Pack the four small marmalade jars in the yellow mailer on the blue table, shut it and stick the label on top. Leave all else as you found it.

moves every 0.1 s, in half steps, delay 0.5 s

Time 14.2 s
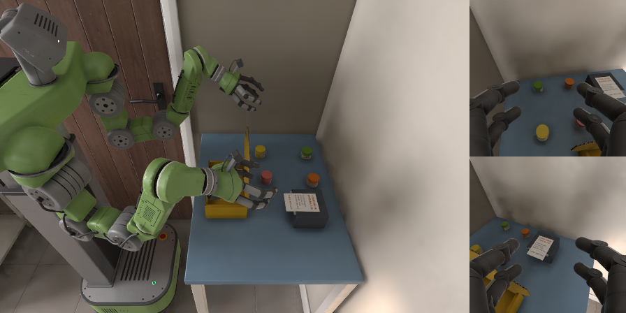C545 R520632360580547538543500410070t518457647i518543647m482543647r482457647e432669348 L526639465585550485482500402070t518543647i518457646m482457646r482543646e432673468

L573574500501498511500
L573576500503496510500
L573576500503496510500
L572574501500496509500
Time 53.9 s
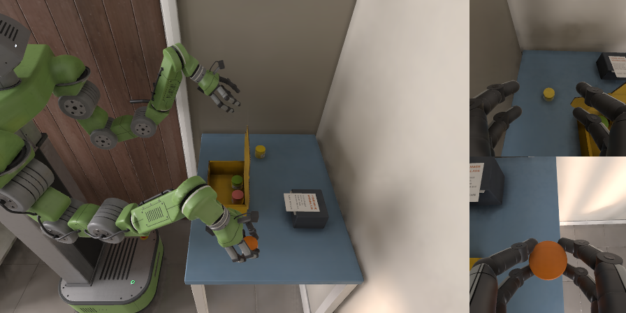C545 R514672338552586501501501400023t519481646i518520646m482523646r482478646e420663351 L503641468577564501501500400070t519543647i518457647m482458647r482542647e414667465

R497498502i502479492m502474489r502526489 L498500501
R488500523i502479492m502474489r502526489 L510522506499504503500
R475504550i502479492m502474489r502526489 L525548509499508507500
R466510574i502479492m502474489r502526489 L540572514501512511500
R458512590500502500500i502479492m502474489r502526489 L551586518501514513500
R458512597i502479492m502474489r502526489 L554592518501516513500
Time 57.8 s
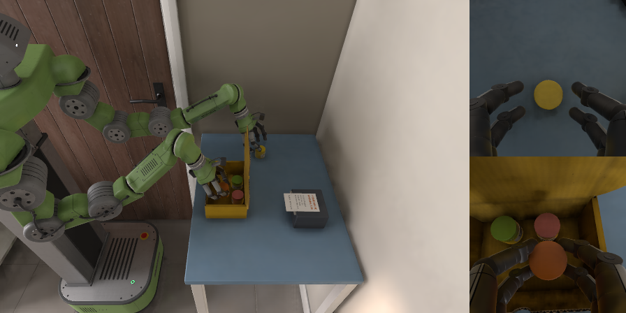C545 R494695403551586499498500400023t519481646i518520646m482523646r482478646e400679378 L531697468548586480462500407057t519536647i518463647m482463647r482536647e429670471

Ri502479492m502473489r502526489 L497500499t500495500i500505500m500506500r500494500
Ri502479492m502473489r502526489e512526505 Lt500495500i500505500m500506500r500494500e510514501
Ri502479492m502473489r502526489e515522506 L497498499t500495500i500505500m500506500r500494500e507514501
Ri502479492m502473489r502526489 Lt500494500i500505500m500502499r500499500e505506502
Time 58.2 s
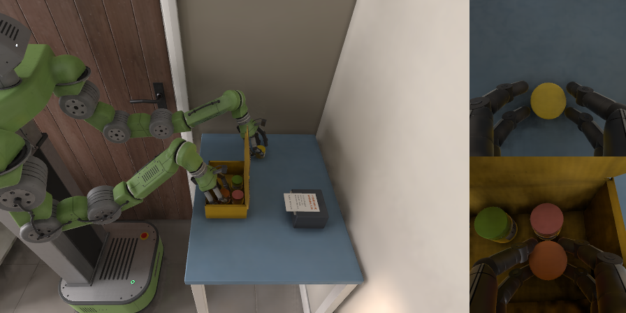C545 R494703403551586499498500400023t519481646i518520646m482523646r482478646e398683378 L532704467547586480462500407045t519529647i518469647m482470647r482530647e429672470

Ri502479492m502473489r502526489 Lt499500500i500505500
Ri502479492m502473488r502526489 Lt500497499i500504499m500507498r500494498
Ri502479492m502473488r502526489 Lt500490496i500512496m500517495r500484495
Rt499515495i502479492m502473489r502526489 Lt500485495i500517494m500522493r500479493
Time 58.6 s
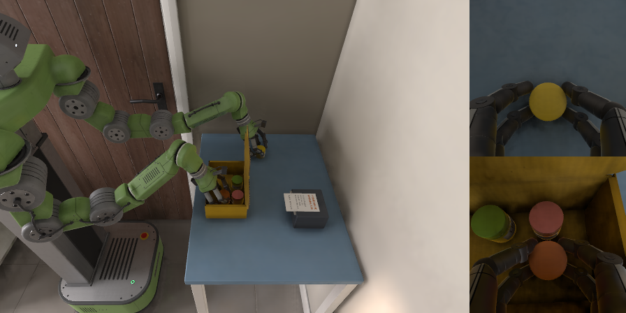C545 R494704403552586499498500400023t519481646i518520646m482523646r482478646e399686378 L532704467548586480462500407033t519523647i518475647m482475648r482525647e429674470

Ri502479492m502473489r502526489
R498498497i502479492m502473488r502526489 Li500517494r500480493
Rt499515494i502479492m502473488r502526489
Ri502479492m502473488r502526489
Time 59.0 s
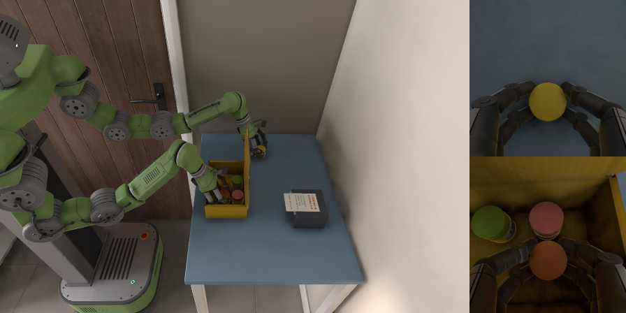C545 R495704403551586499498500400023t519481646i518520646m482523646r482478646e399686378 L533705467548586480462500407029t519522647i518477647m482476647r482524647e430674470

Ri502479492m502473489r502526489 Lm500522492
Ri502479492m502473489r502526489
Rt499513495i502482494m502477491r502522491
Rt500505498i501492498m501490497r501510497 L497482499
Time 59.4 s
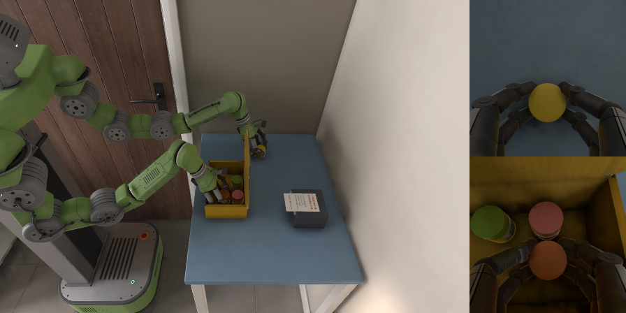C545 R495704403551586499498500400024t519481646i518520646m482523646r482478646e399686378 L532705467548586480462500407025t519520646i518479646m482477647r482523647e430674470

R497496499t500499500i500501500m500501500r500499500 L496462500
R497494499t500499500 L474454510500498500500
R497492499t500499500i500501500m500501500r500499500 L444458522500492500500i500518494m500523492r500479493
R497480499t500498500i500501500m500501500r500499500 L421464519500488500500t500486494i500520492m500525490r500477491
R497464499t500495500i500504500m500504500r500496500 L411466504500486500500t499484494i500522491m500527489r500474490e448530492
R500446500500494496500t500489500i500510500m500510500r500490500 L412464478501486502500i500523491m500528489r500473489e452528483
R503432501501486490500t500485500i500515500m500514500r500486500e507490501 L421462452501484502500t499484494i500522491e456512470
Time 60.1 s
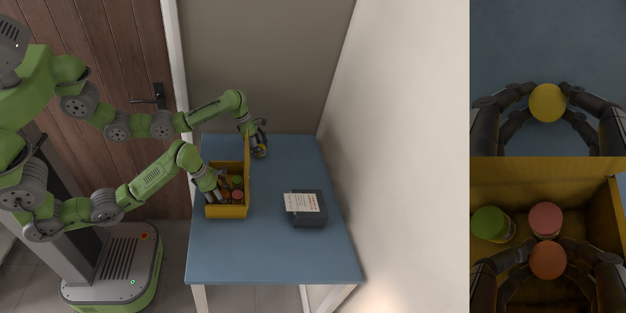C545 R495704403551586499498500400026t519479647i518522646m482524647r482476646e399686378 L532701467548586480462500407025t519520646i518479646m482477647r482523647e430673470

R507424487501478486500t500484500i500516500m500515500r500484500 L435460433499484503500e467500461
R510418469502472483500m500509500r500490500e507496492 L449460421499484503500e476488456
R510418456504470482500 L460464412499484503500e483484452
R509418447504470482500r500499500 L467468407499484503500
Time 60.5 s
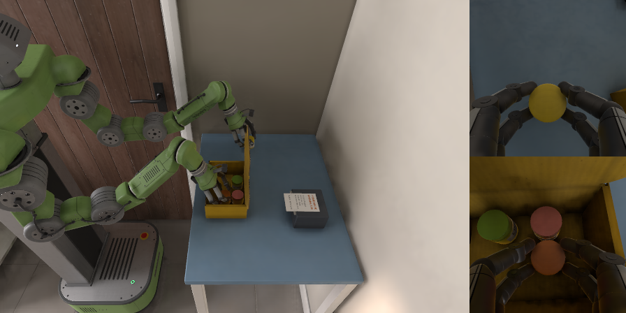C545 R494700403552586499498500400032t519476647i518524647m482527647r482474647e400684378 L517693470550585485470500405024t519519646i518479646m482477647r482523647e420678470

R510420444504470482500 L469478403501482502500
R511422446505470481500 L470490400500482500500
R521428447508470482500 L473502405500484500500
R535434451509470483500 L475508413498486501500
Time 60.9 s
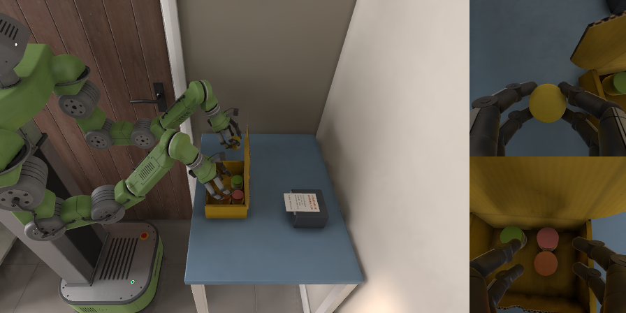C545 R496683401559580508513500401066t519458647i518540647m482542647r482458647e402682376 L503685458551585491482500402024t519519646i518479646m482477647r482522647e411680462

R548450462507470484500 L479512429498490501500
R555468476508472486500 L486512450500494500500e499506473
R548484492508478489500 L492506473500496500500
R534496504506484490500
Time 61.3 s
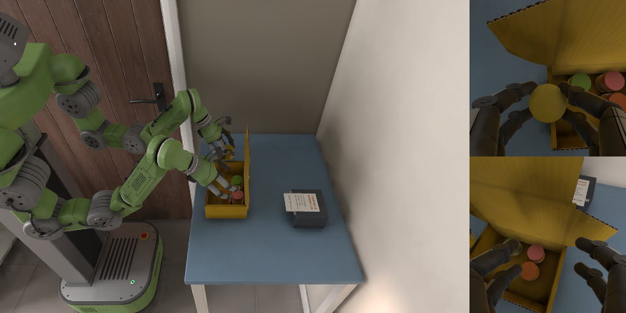C545 R499666390566571525536500407070t519457647i518542647m482543647r482457647e405677368 L497681437552586498495500400024t519519646i518479646m482477647r482522647e407677451

R517500506503492494500
R502500503503498496500
R497500504
R498500501500500500500
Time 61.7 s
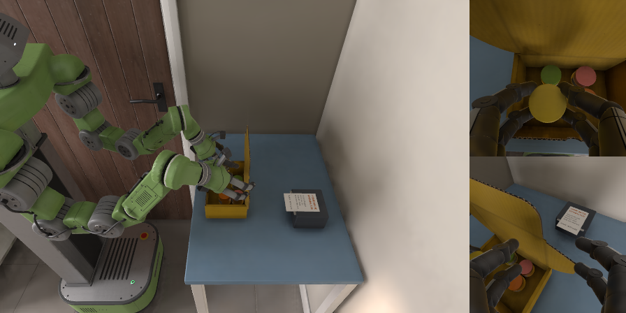C545 R508655382566562542554500416070t519457647i518542647m482543647r482457647e414671359 L493683423551586502503500400024t519519646i518479646m482477647r482522647e405678444

R498500501
hold
hold
R497498504 L497498502
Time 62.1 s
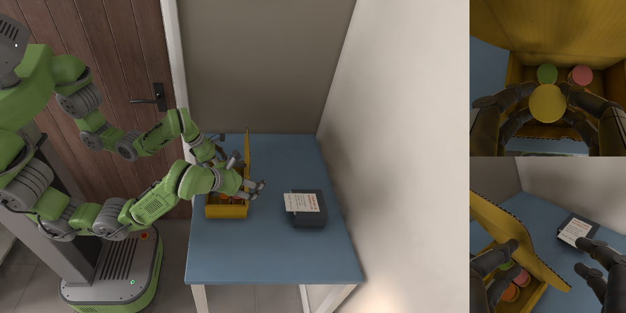C545 R514654382564557551562500422070t519457647i518542647m482543647r482457647e418670357 L492683420551586503504500400024t519519646i518479646m482477647r482522647e405678443

R496498505 L497498504
hold
hold
L500524500
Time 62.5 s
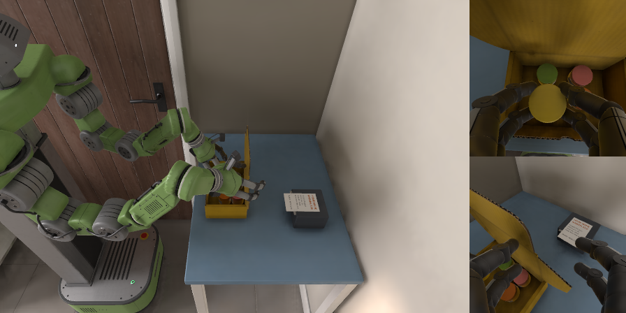C545 R514655382564557551562500422070t519457647i518542647m482543647r482457647e418671357 L492683420551586502504500400024t519519646i518479646m482477647r482522647e405678443

R498498501 L503548501
L504562503
L504562503
L501554502
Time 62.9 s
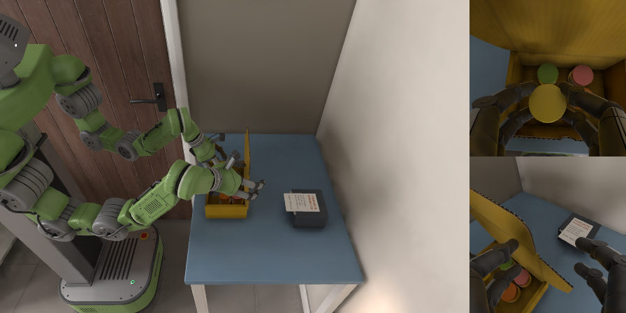C545 R514654383564557551562500422070t519457647i518542647m482543647r482457647e417671357 L492683421551586502504500400024t519519646i518479646m482477647r482522647e405678443

L501540502
L501530502
L500524500
L498512501
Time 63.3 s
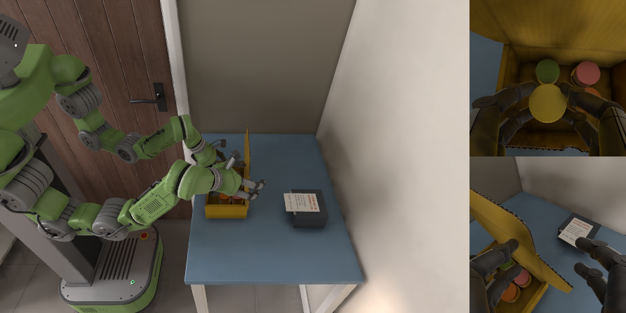C545 R514654383564557551562500422070t519457647i518542647m482543647r482457647e417671357 L493690421551586502504500400024t519519646i518479646m482477647r482522647e403683444

hold
hold
hold
Lt500492498i500511497m500514496r500486496
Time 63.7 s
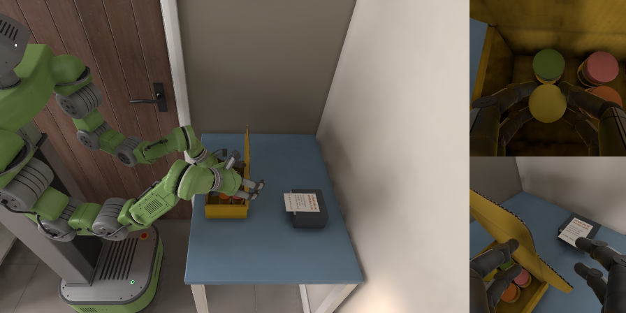C545 R514654383564557551562500422070t519457647i518542647m482543647r482457647e417671357 L494702421551586502504500400024t519519646i518479646m482477647r482522647e401688445

L498498501t500499500i500501500m500501500r500499500
L498496501t500501500i500499500m500499500r500501500
L498492501t500501500i500499500m500499500r500501500
L498478501t500502499i500499499m500499499r500502499
L498460501t500502499i500498499m500498499r500502499
